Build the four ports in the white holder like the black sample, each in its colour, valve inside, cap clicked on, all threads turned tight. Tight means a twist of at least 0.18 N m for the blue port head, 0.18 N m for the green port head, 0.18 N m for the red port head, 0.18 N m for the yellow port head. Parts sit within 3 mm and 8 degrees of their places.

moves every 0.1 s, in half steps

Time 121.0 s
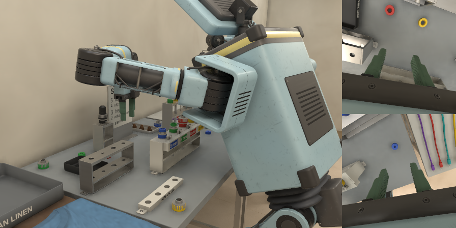C515 R551567634500600500565500576044e627528645 L458586549501600500543500590050e448527474

L403530459
L403532459500502500500
L401530461501502502500
L404528461501502502500
L403530459500502500500e501512476
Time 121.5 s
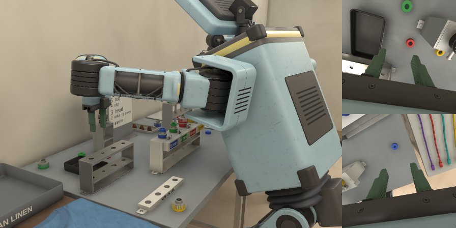C515 R551567634500600500565500576044e627528645 L432594538501600500545500589050e447534463

L403528459500502500500
L403530459498502501500
L404532461500502503500
L401530461501502502500
L403528459500502500500
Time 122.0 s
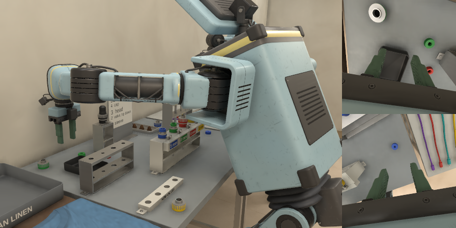C515 R551567634500600500565500576044e627528645 L405603527501600500546499589050e447538462

L407528461498502501500
L415526467500502503500e499514535
L435518476e499508535
L460510484
L482502494
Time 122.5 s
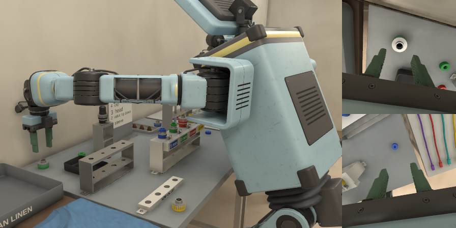C515 R551567634500600500565500576044e627528645 L388608519500600500547500588050e447542470

L496504498500502500500
L500500503
hold
L500502500
L500510500
L500520503
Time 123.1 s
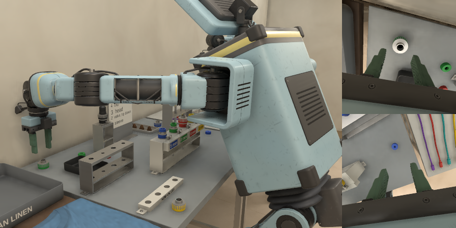C515 R551567634500600500565500576044e627528645 L388609520500600500548500588050e447543471

L500538506
L500550506
L500552503
L498542501
L500534500
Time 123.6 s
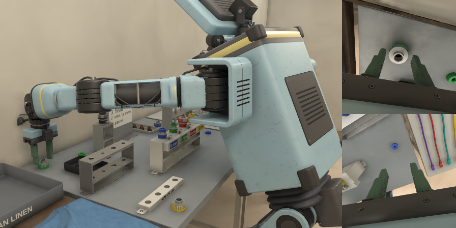C515 R551567634500600500565500576044e627528645 L388620521500600500548500588050e447549475

L500524500
L500512500
L500504500
hold
L500500500500500500480
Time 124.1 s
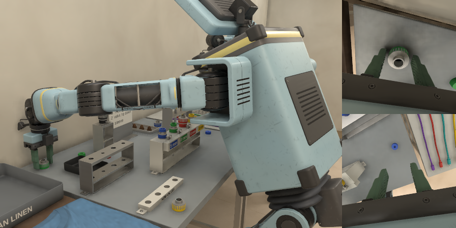C515 R551567634500600500565500576044e627528645 L388624521500600500548500588050e448551475

hold
hold
hold
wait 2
L500486500
L503468500500498500500
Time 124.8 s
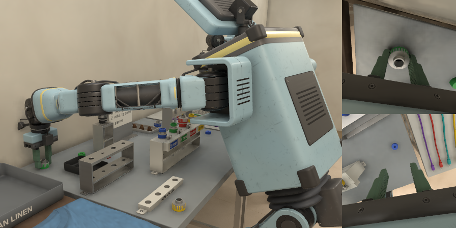C515 R551567634500600500565500576044e627528645 L388623521500600500548500588037e447551475

L515444503500494500500
L534428506500488500500e494450458
L557424509500482500500e496448446
L578432512500480500500
L591442515499480498500
